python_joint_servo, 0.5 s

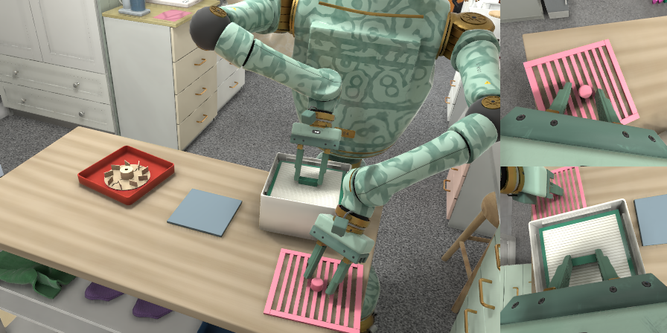R joints 104 18 -116 126 -157 92 86, 417 -26 105, 52 4 -86, 8 -100 1, 43. L joints 86 14 -104 66 -128 52 25, 641 56 25, 46 -24 -85, -45 -89 0, 45. Torso joints 312. Base. Camera 1261 97 693, -79 -25 -56, -32 95 3
right.servo_j([1.823, 0.314, -2.018, 2.200, -2.748, 1.604, 1.504])
right.gripper.move(0.043)
left.servo_j([1.499, 0.242, -1.815, 1.151, -2.236, 0.901, 0.438])
left.gripper.move(0.045)
torso.move(0.312)
base.move(0.000, 0.000, 0.000)

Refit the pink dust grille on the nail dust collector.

right.servo_j([1.800, 0.306, -2.034, 2.184, -2.771, 1.594, 1.510])
right.gripper.move(0.039)
left.servo_j([1.499, 0.242, -1.814, 1.149, -2.236, 0.899, 0.439])
left.gripper.move(0.019)
